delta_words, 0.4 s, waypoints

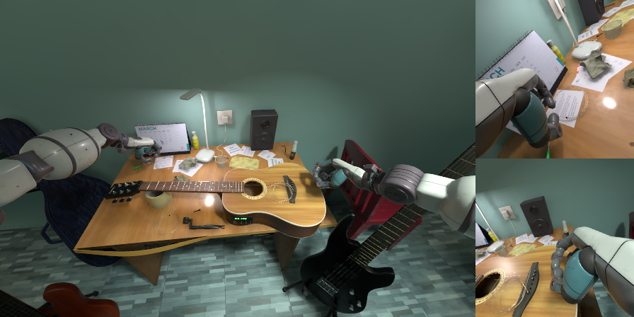R 297 500 461, -70 71 12, 17 -1 99, 0, tips 23 51 130, 32 63 133, 9 55 79. L -449 593 698, 6 100 8, -56 10 -82, 3, tips 24 -41 133, 27 -76 135, 9 -54 92. Base. Head -6 40. Camera 635, 0 64 76, 100 0 0

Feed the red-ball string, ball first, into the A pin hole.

R right 0t500495501i497506502m500500501 L right 3 down 7 near 1 tipaway 0t500500500i500501500m500500500 B500500500 E500500
